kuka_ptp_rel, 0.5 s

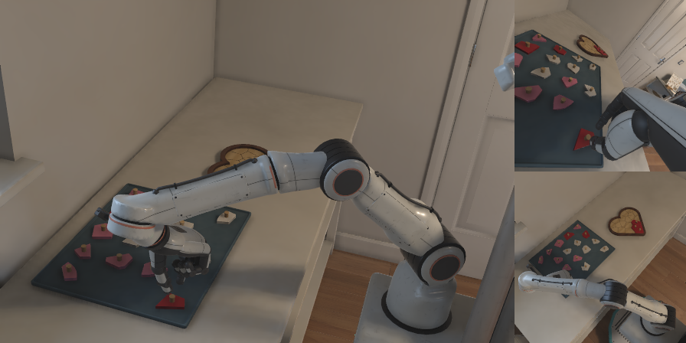R joints -32 42 64 -70 130 95, 603 228 855, 0 0 -100, -33 -94 0, 6, tips 22 47 177, 22 86 178, 8 61 106, -14 57 94, -30 55 85. Torso joints 364. Base. Camera 157 1191 1775, 24 -83 -50, -95 -31 7

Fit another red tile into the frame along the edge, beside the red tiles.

PTP_REL {A1 0.01, A2 1.67, A3 1.04, A4 3.39, A5 -5.05, A6 3.89}
GRIP(5.1)
